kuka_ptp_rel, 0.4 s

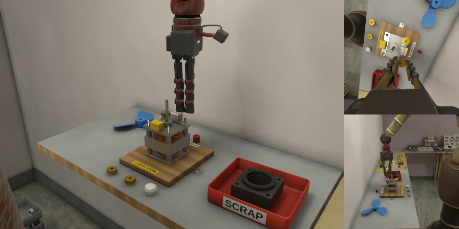R joints -13 25 34 81 0 40 -109, 623 140 159, 0 -1 -100, 84 55 0, 22. Torso joints 313. Camera 171 -415 422, 54 75 -38, 80 -59 -1

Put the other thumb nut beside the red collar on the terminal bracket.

PTP_REL {A1 -0.12, A2 0.17, A3 0.44, A4 0.34, A5 0.00, A6 -0.98, A7 0.12}
GRIP(14.8)
